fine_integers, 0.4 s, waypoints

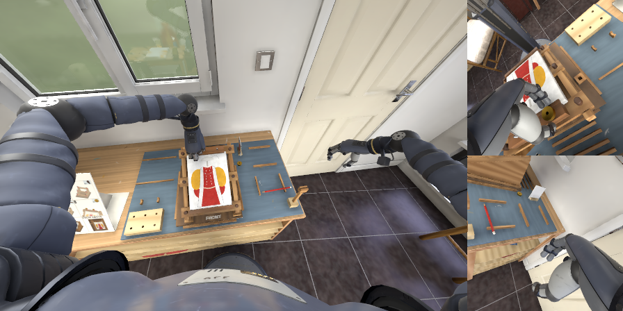R 582 -415 987, 0 0 -100, 59 81 0, 49, tips 15 15 124, 23 79 126, 6 79 125, -10 40 67, -21 39 60. L 549 227 1024, 41 10 -91, 88 20 42, 35, tips 14 -22 124, 24 -72 125, 7 -72 125, -10 -41 61, -22 -40 55. Base. Head 6 52. Camera 125 8 1555, 61 6 -79, 11 -99 0
58224,-41531,98704,9759,29838,56,4914,1465,1472,12427,2341,7876,12554,606,7897,12529,-1003,4022,6659,-2095,3940,5997,54895,22724,102421,17672,22127,4992,3488,1423,-2221,12374,2366,-7239,12526,652,-7178,12500,-998,-4128,6123,-2186,-3981,5521,0,0,0,1054,9089

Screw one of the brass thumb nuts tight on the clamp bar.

58145,-41487,98733,9762,29837,50,4871,1453,1486,12426,2340,7803,12556,604,7940,12529,-1007,4022,6658,-2060,3943,6011,54848,22745,102484,6701,26499,2848,3520,1436,-2190,12377,2340,-7249,12523,651,-7189,12497,-993,-4157,6467,-2090,-3947,5777,0,13,2,1054,9086
